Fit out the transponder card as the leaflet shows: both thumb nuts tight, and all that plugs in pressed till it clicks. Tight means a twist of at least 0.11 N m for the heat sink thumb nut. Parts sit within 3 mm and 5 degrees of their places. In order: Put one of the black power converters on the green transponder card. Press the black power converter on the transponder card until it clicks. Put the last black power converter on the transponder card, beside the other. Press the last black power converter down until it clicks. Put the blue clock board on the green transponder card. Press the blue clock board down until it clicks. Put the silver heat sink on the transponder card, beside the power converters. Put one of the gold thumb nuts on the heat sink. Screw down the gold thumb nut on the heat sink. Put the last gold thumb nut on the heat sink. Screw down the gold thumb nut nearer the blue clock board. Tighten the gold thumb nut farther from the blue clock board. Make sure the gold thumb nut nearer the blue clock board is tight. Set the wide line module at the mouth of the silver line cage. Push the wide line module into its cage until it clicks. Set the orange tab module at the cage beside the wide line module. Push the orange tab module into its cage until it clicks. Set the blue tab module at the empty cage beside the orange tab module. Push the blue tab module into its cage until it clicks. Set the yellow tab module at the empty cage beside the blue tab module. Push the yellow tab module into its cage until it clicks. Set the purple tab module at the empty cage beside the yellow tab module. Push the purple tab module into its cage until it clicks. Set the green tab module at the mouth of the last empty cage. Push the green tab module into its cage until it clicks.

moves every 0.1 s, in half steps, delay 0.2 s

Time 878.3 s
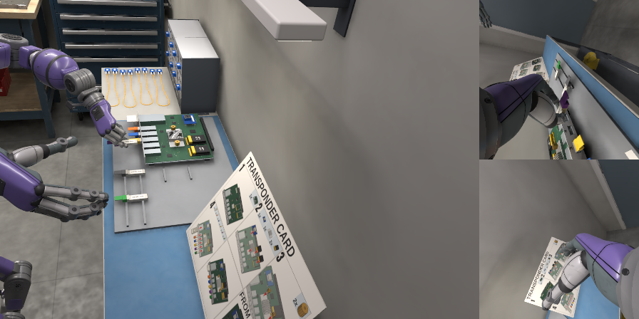C538 R451600366572526564557530424096t515488623i521606624m504606625r487607622e383637311 L428686503562576517474500597005t515467624i515439625m507456564r490458557e328640551

L512524501
L512510501
L506502502
L502500501
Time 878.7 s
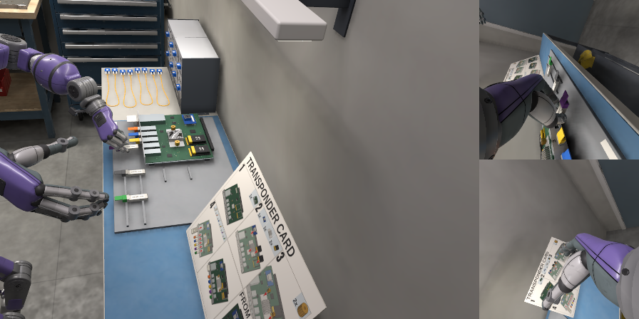C538 R451600366572527564557530424096t515488623i521606624m504606625r487607622e383636311 L429693504562576517474500597005t515467624i515439625m507455563r490458557e330643551

hold
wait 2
L503500502499500502500
L505500506
L507500505
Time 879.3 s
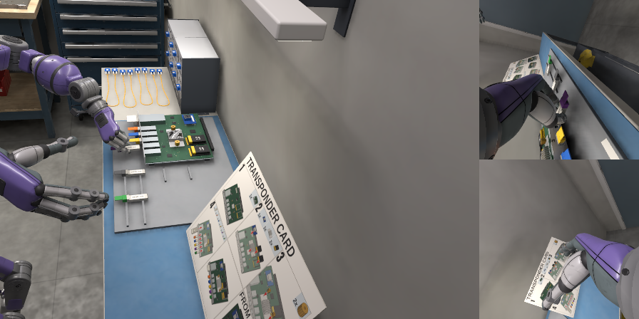C538 R451600366572527564557530424096t515488623i521606624m504606625r487607622e383636311 L430693505562577517474500596005t515467624i515439625m507455563r490458557e330643550

L508500503
L509500504
L512500504
L510500503
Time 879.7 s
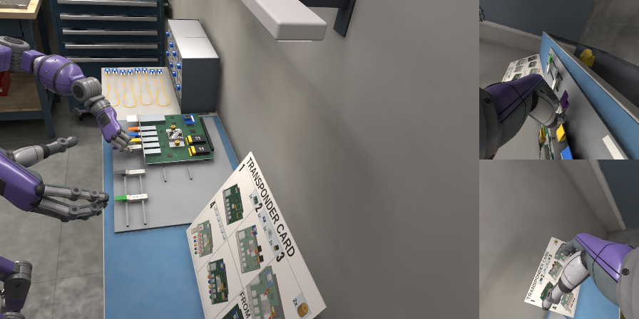C538 R451600366572527564557530424096t515488623i521606624m504606625r487607622e383637311 L432693506562577516474501596005t515467624i515439625m507455563r490458557e331644550

L509500504
hold
hold
hold
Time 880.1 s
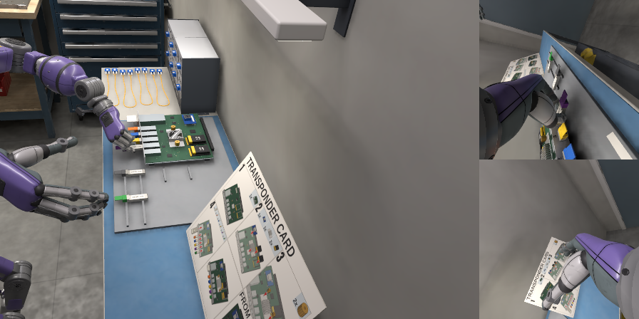C538 R451600366572527564557530424096t515488623i521606624m504606625r487607622e383636311 L434693506562577516474501596004t515466624i515438626m507455563r490458557e333644550

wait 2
L509500504
L515500506
L520500507
L520500507
L515502506
